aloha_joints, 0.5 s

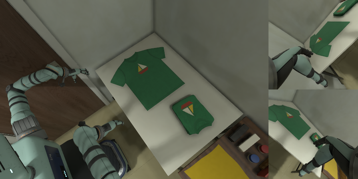R joints 122 42 -85 121 -133 100 -104, 404 9 1088, 0 0 -100, 100 0 0, 81, tips 13 -10 103, 18 89 104, 3 90 105. L joints -21 77 39 127 95 -83 51, 377 446 1018, 4 1 -100, -100 -5 -4, 81, tips 13 10 103, 18 -89 104, 3 -90 105. Torso joints 246. Base. Camera 506 -213 1859, 13 40 -91, 84 -53 -12
[-0.368, 1.352, 0.681, 2.212, 1.659, -1.444, 0.896, 1.00, 0.013, 0.010, 0.103, 0.018, -0.089, 0.104, 0.003, -0.090, 0.105, 2.125, 0.738, -1.489, 2.117, -2.321, 1.746, -1.807, 1.00, 0.013, -0.010, 0.103, 0.018, 0.089, 0.104, 0.003, 0.090, 0.105, 0.246, 0.000, 0.000, 0.000]

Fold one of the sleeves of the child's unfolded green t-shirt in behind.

[0.123, 0.912, 0.399, 1.984, 1.354, -1.707, 0.822, 1.00, 0.013, 0.010, 0.103, 0.018, -0.089, 0.104, 0.003, -0.090, 0.105, 2.123, 0.741, -1.489, 2.118, -2.321, 1.744, -1.808, 1.00, 0.013, -0.010, 0.103, 0.018, 0.089, 0.104, 0.003, 0.090, 0.105, 0.246, 0.000, 0.000, 0.000]
